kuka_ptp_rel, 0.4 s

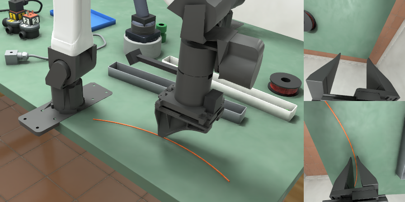R joints 13 3 124 53 90 5, 271 -247 842, -2 0 -100, -12 99 1, 15. L joints 2 22 74 81 93 3, 400 296 959, 6 4 -100, -2 100 4, 75. Camera 590 -696 1264, -52 66 -55, 76 64 5

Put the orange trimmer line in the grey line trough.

R: PTP_REL {A1 0.14, A2 0.86, A3 1.54, A4 -2.50, A5 0.15, A6 0.00}
